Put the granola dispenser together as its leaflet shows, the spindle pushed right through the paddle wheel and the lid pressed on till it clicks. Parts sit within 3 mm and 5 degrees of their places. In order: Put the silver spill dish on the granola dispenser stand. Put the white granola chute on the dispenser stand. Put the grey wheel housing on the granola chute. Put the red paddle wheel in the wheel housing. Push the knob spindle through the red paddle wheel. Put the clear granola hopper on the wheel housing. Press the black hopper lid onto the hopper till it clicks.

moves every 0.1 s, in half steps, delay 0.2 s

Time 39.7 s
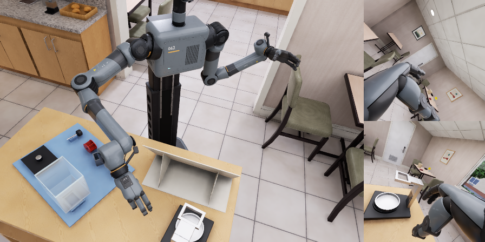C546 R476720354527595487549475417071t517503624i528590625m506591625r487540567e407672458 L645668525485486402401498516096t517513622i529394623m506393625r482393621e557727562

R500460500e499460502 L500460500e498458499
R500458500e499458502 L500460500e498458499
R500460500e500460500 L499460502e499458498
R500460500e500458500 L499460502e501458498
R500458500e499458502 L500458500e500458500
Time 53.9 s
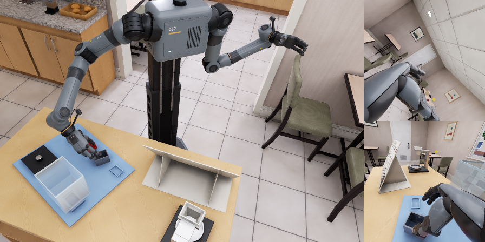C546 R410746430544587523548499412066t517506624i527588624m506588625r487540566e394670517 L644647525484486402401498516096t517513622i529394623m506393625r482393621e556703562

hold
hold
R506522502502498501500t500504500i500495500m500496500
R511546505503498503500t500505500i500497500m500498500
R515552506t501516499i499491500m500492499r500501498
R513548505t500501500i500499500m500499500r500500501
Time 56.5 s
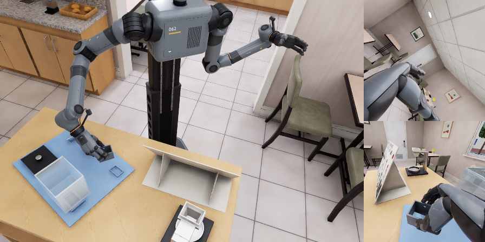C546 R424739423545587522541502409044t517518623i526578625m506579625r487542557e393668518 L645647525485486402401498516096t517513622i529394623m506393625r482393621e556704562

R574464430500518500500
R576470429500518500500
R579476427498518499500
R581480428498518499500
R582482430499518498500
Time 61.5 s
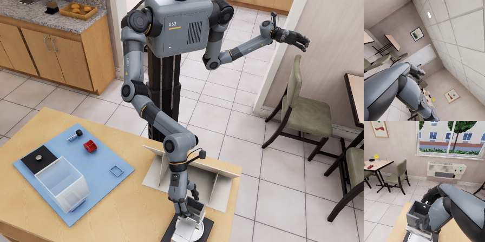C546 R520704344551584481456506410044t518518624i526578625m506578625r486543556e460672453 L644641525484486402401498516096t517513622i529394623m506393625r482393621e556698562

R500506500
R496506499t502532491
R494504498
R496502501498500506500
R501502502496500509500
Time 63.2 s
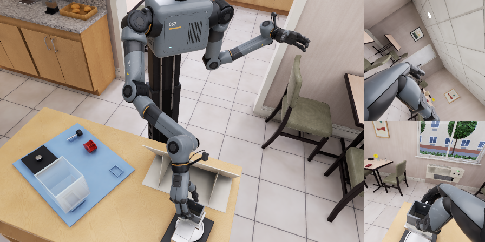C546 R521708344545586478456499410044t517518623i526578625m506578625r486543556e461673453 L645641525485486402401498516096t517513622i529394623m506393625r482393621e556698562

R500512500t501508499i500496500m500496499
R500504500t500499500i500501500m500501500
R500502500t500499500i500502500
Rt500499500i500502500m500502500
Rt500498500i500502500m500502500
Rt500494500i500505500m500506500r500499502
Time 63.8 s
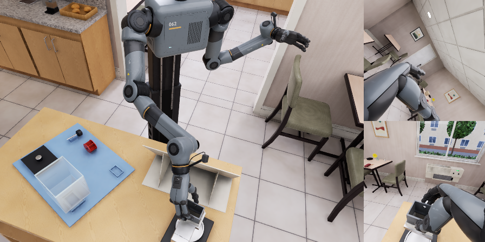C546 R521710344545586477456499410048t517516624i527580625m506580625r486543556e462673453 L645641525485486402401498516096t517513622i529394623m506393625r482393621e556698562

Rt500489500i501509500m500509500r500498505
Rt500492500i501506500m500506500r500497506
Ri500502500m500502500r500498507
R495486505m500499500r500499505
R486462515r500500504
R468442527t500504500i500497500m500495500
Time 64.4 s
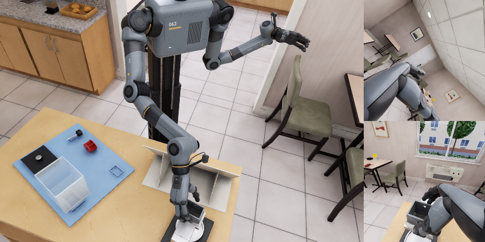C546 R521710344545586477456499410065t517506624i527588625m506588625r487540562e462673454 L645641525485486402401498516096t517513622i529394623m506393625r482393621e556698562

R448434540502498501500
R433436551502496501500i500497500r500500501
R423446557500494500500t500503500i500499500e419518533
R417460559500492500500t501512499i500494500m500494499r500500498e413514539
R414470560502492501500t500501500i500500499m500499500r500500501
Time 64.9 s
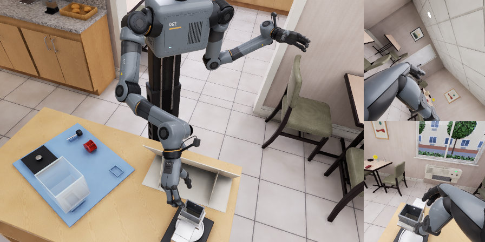C546 R511696352545587478457500410058t517509624i527585625m506583625r487540566e450677458 L645641525484486402401498516096t517513622i529394623m506393625r482393621e556698562

R414478562502490501500i500499500m500501500r500500501
R411486564502488501500r500500501
R409496565502488501500t500497500
R411502566500490500500
R411508566500490500500
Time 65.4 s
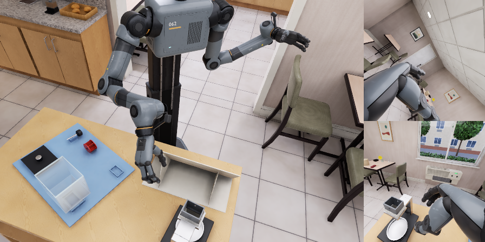C546 R488689369547587481464499407054t517512624i527583625m506582625r487540567e428681472 L645641525484486402401498516096t517513622i529394623m506393625r482393621e556698561

R411514564502492501500e432490586
R412520562502494501500
R412524562502494501500
R414528562501496502500
R416532561503502505500
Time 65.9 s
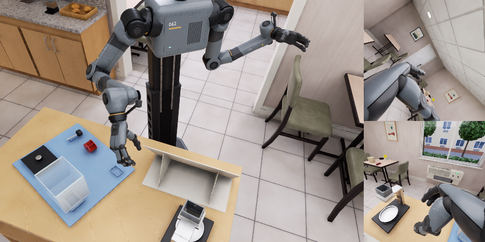C546 R465691387548587485472499404056t517511624i527583625m506583625r487540567e410680494 L644641525484486402401498516096t517513622i529394623m506393625r482393621e556698562

R418534561502506507500
R420536562504508507500
R422540562504510509500
R424542563504514509500
R426546563506516510500
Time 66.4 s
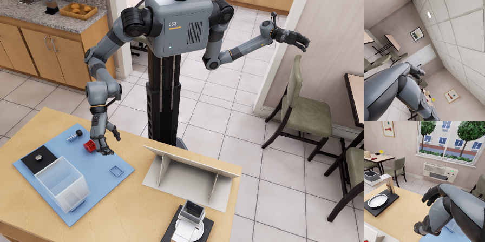C546 R442700404544589486470500405056t517511624i527583625m506583625r487540567e404676520 L644641525484486402401498516096t517513622i529394623m506393625r482393621e556698562

R430550562505516512500
R434554563505518512500e519484569
R436558564507518512500e525488562
R438562563508518510500e533494556
R441564561506518510500e536498551
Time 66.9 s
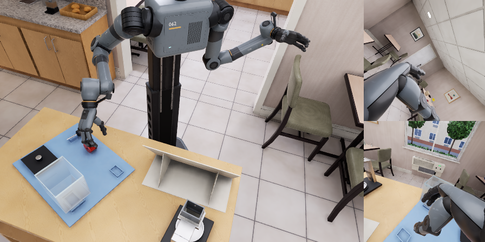C546 R421713421533593484456500410056t517511624i527583625m506583625r487540567e407672541 L645641525485486402401498516096t517513622i529394623m506393625r482393621e556698562

R443568562506518510500e538498545
R445570560506516510500
R448570559504512507500
R451568555504510507500
R459558547503508505500
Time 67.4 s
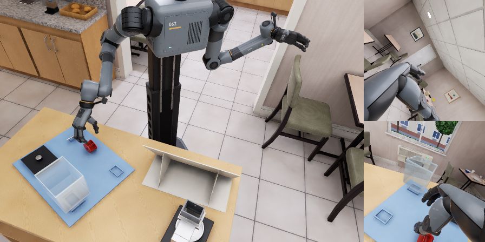C546 R406728436522596485443500418056t517511624i527583625m506583625r487540567e417671554 L645641525485486402401498516096t517513622i529394623m506393625r482393621e556698562

R470548538503504505500
R479532526501502502500
R489514512
hold
R500500500
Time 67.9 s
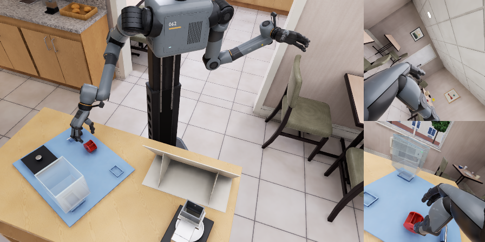C546 R395745450517598487438500422056t517511624i527583625m506583625r487540567e423671558 L645641525485486402401498516096t517513622i529394623m506393625r482393621e556698562

hold
R500500500
hold
R502512501501500502500t500504500i500496500m500496500
R504532499503502503500t501509499r500500499
R507544498504502501500t500502500i500499500m500498500r500500501
R505544497t500504500i500497500m500497500r500499500
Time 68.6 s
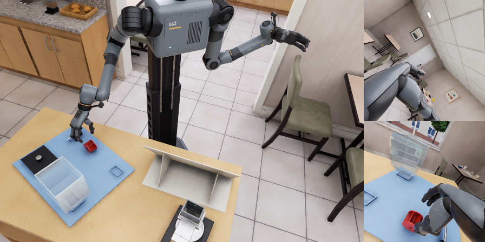C546 R394745450516598487437500422056t517511624i527583625m506583625r487540567e423671558 L645641525485486402401498516096t517513622i529394623m506393625r482393621e556698561

R502536499t499499501i500499500m500499500r500500501
R502528499
R502518499t500504500i500495500m500495500
R502510501t500510500i499490500m500490500
Rt500505499i500497499m500498499r500500499
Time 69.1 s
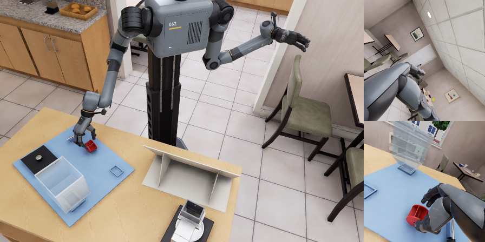C546 R395756450515598489437501422046t517516624i526578625m506578625r487540567e427676554 L645641525485486402401498516096t517513622i529394623m506393625r482393621e556698562

Rt501516497i499492498m500493498r500500497
Rt503528491i499487496m500488495
Rt504535487i499482495m500483494r500500497
Rt504534488r500500497
Ri498481495m500482494r500500497
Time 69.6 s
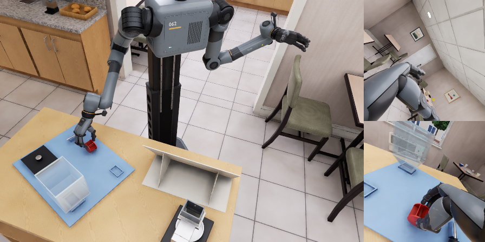C546 R396758450515598488437501423035t517522623i526573624m506574624r487540565e427677554 L645641525485486402401498516096t517513622i529394623m506393625r482393621e556698562

Rr500500497
R500490500r500500497
R500472500
R506450493r500501497
R517430482e485484511
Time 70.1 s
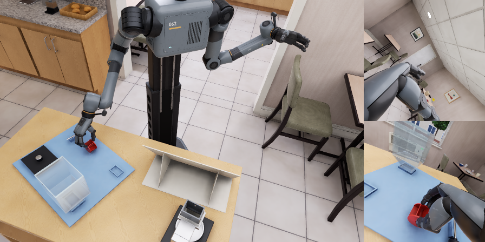C546 R396757450515598488437501423034t516523623i526573624m506573624r487540561e427677554 L645641525485486402401498516096t517513622i529394623m506393625r482393621e556698561

R533422467e481488501
R549426455r500501499e478496488
R558430445e484512475
R563436440e491524463
R566440438500498500500
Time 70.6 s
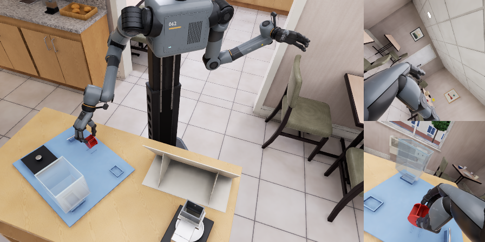C546 R401741445515598488437501423034t516523623i526573624m506573624r487541558e423674555 L644641525485486402401498516096t517513622i529394623m506393625r482393621e556698561

R568446437500496500500
R568448435500496500500
R568448435500496500500
R570452436500494500500e494530418
R571454434501494498500e496528412
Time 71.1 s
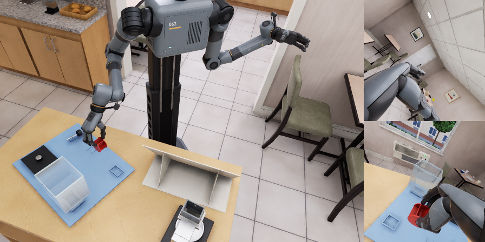C546 R420724426515598488438500422034t516523623i526573624m506573624r487542557e422682542 L645641525485486402401498516096t517513622i529394623m506393625r482393621e556698562

R571454434501494498500e506526406
R571454434500494500500e512522404
R573456434500494500500e517518401
R573456434500494500500e522512400
R573456434500494500500e528506402
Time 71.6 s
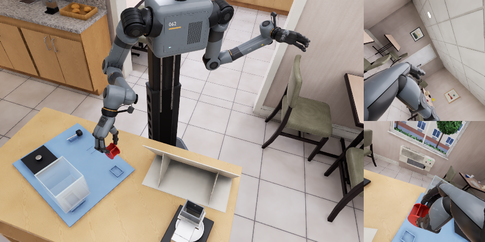C546 R437712410516598489441501419034t516523623i526573624m506573624r487542557e423690518 L644641525485486402401498516096t517513622i529394623m506393625r482393621e556698562

R573456432499494498500e531500403
R573458432499494498500
R573458434500494500500
R575460435500494500500
R575460435498494499500
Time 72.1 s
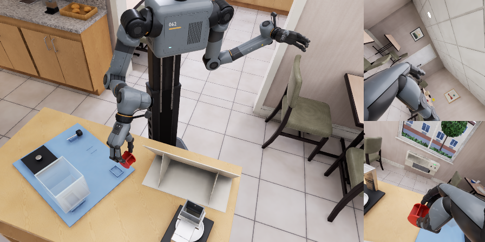C546 R459700390517598490446501416034t516523623i526573624m506573624r487542557e430691491 L645641525485486402401498516096t517513622i529394623m506393625r482393621e556698562

R574460437498494499500
R576460437499494498500
R579462436499494498500e550460426
R579464436
R580468438498496499500
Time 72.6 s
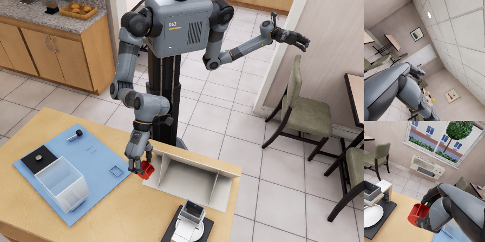C546 R479689372518598491451501413034t516523623i526573624m506573624r487542557e444684468 L645641525485486402401498516096t517513622i529394623m506393625r482393621e556698562

R584474439498494499500
R586484440
R587494442498496499500
R586512448
R580530455499496498500
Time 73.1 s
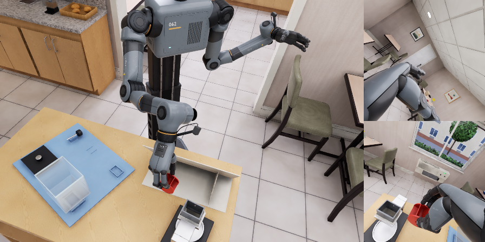C546 R502681355519598492454502411034t516523623i526573624m506573624r487542557e460671451 L645641525485486402401498516096t517513622i529394623m506393625r482393621e556698562

R564542467
R543544478498498499500
R523534490
R509518496
R502508501
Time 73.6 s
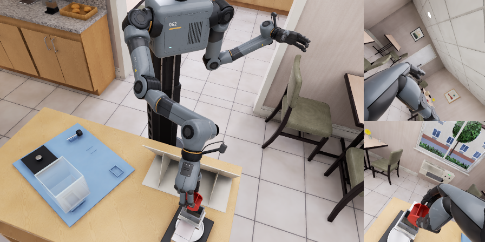C546 R520689344519598493457502410034t516523623i526573624m506573624r487542557e475660446 L645641525485486402401498516096t517513622i529394623m506393625r482393621e556698562

hold
hold
hold
R501502498502500499500
R499504498505500497500
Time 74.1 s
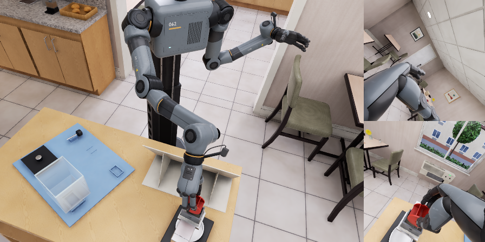C546 R522691343519598492457501410034t516523623i526573624m506573624r487542557e477660446 L645641525485486402401498516096t517513622i529394623m506393625r482393621e556698562

R499504498507500496500
R497506497507500496500
R499504496507500498500
R499504496507500498500
R499504496505500497500
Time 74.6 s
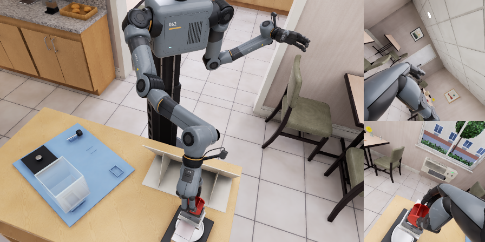C546 R522693343522597497457507410034t516523623i526573624m506573624r487542557e478658445 L645641525485486402401498516096t517513622i529394623m506393625r482393621e556698562

R499506498505500497500t505534488r500501499
R498506499
R498506499
R499506498
R499502498
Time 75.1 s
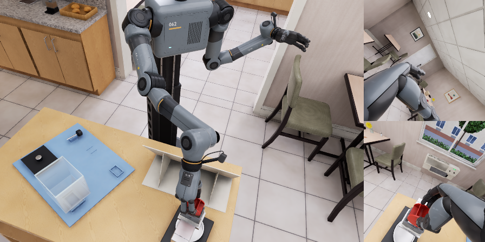C546 R522694342524597502458512410034t517523623i526573624m506573624r486543556e479655444 L645641525485486402401498516096t517513622i529394623m506393625r482393621e556698562

R500502500495500503500
R501502504490500506500
R504502509490500506500
R504504509491500504500
R504508507491500504500
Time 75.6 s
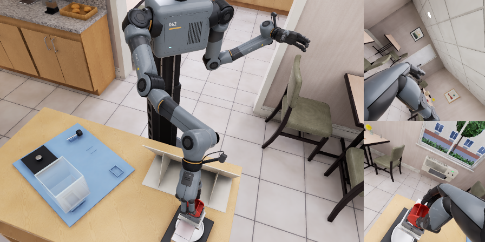C546 R522695342522598497457507410034t517523623i526573624m506573624r486543556e478657445 L645641525485486402401498516096t517513622i529394623m506393625r482393621e556698562

R503512505
R501508502
hold
hold
hold
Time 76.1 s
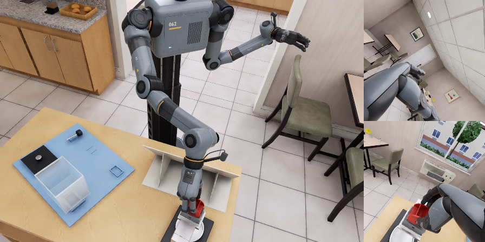C546 R522697343519598492457501410034t517523623i526573624m506573624r486543556e477661447 L645641525485486402401498516096t517513622i529394623m506393625r482393621e556698562

R499510502
R500522500
R500530500
R500528500
R500526500
R500522500t503526492i499486497m500487496
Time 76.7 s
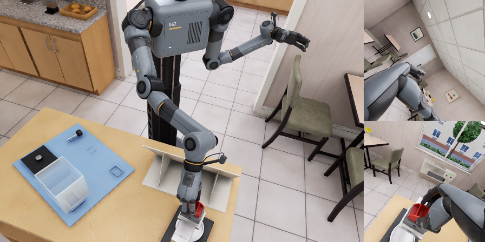C546 R522702343519598493457502410034t517523623i526573624m506573624r486543556e477662447 L645641525485486402401498516096t517513622i529394623m506393625r482393621e556698562

R500512500t501509498i500495499m500495499
R498506499t500499500i500501500m500501500
Rt500499500i500501500
Rt500499500i500502500m500502500
Rt500499500i500502500m500503500
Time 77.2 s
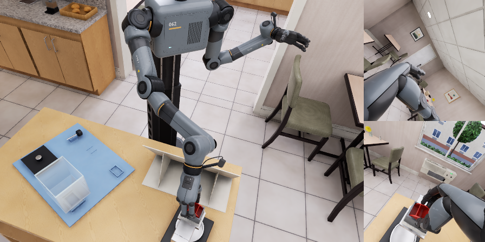C546 R522706343519598492457501410036t517521623i526574624m506573624r486543556e478662448 L645641525485486402401498516096t517513622i529394623m506393625r482393621e556698562

Rt500494500i501506500m500506500r500499502
Rt500489499i501509500m500512500r500499505
Rt500492500i501506500m500511501r500499505
Ri500502500m500504501r500499505
Rm500498500r500499505
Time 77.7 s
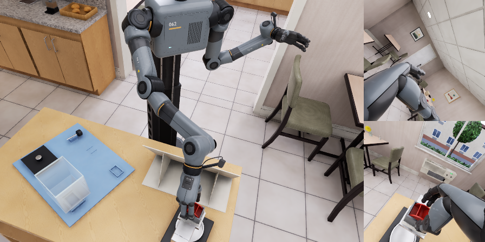C546 R522706343519598492457501410052t517513623i527582624m506582624r487542559e478662448 L645641525485486402401498516096t517513622i529394623m506393625r482393621e556698562

R497488503t500501500m500496500r500499505
R490464508
R473444516500504500500m500500501e465516501
R447436528498510499500t500505500i500497500m500499500e449528507
R425444541500516500500t500501500i500499500e442538518
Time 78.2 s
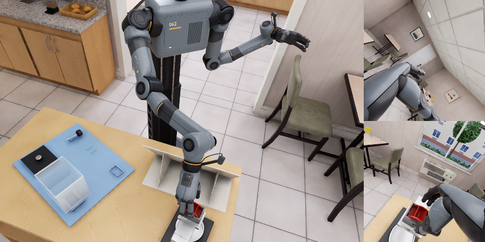C546 R521703344519598492457501410055t517511623i527582624m506582624r487541566e476663448 L645641525485486402401498516096t517513622i529394623m506393625r482393621e556698562

R412464552500518500500
R406486558500518500500m500499500
R407504563500520500500
R413518566500522500500
R415528567500522500500
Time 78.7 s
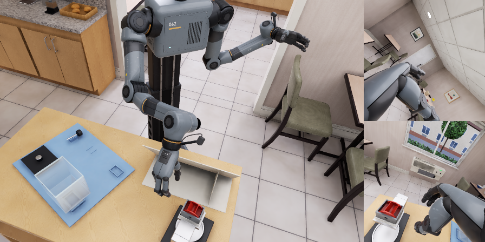C546 R499691357518597487444500417052t517513623i527581624m506581625r487541566e461674454 L644641525484486402401498516096t517513622i529394623m506393625r482393621e556698562

R416534569500524500500
R418536570500526500500e452536566
R420538570500526500500e454532567
R422540571500526500500e461528572
R423540573500528500500e466526576
